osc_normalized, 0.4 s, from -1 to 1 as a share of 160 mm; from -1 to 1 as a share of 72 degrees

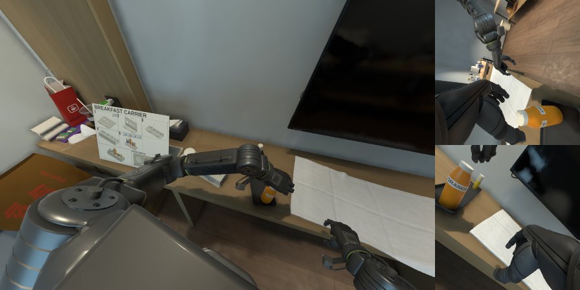R 401 -239 79, 20 3 -98, 97 14 21, 27, tips 12 12 105, 12 67 106, 5 37 62, -8 34 55, -18 33 50. L 435 -27 168, 46 -5 -89, 10 100 0, 65, tips 13 0 105, 18 -78 106, 3 -78 105, -11 -78 102, -23 -79 90. Base. Camera 122 37 657, 59 32 -74, 48 -88 0

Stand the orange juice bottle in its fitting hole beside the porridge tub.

[0.000, 0.000, 0.000, 0.000, 0.000, 0.000, 0.32, 0.000, 0.000, 0.000, 0.000, 0.000, 0.000, 0.000, 0.000, 0.000, 0.000, 0.000, 0.000, 0.000, 0.000, 0.000, 0.017, 0.004, -0.071, 0.004, -0.005, -0.007, -0.61, 0.000, 0.000, 0.000, 0.000, 0.000, 0.000, 0.000, 0.000, 0.000, 0.000, 0.000, 0.000, 0.000, 0.000, 0.000, 0.000, 0.000, 0.000]
